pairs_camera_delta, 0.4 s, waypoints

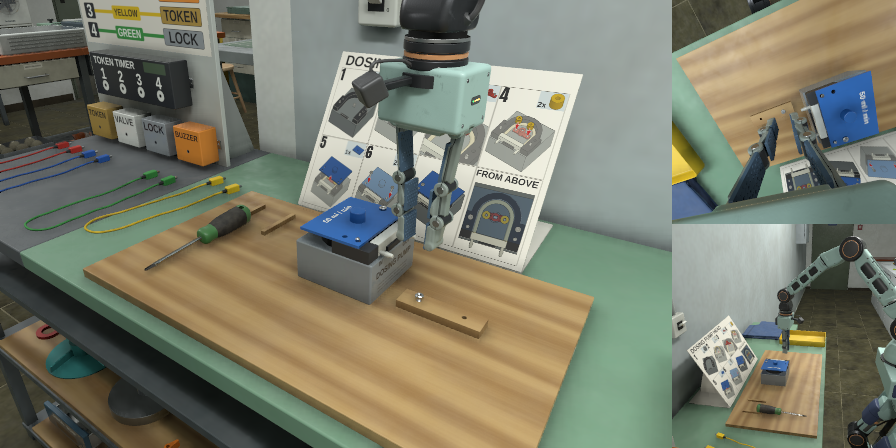R 98 2 562, 0 89 46, -76 -30 58, 24. Base. Camera 1191, 0 -89 -45

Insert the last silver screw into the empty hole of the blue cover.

position x=+3 y=+76 z=+36 rotation rx=-0.2 ry=-4.9 rz=-2.7 | base forward=+0 left=+0 turn_left=+0.0
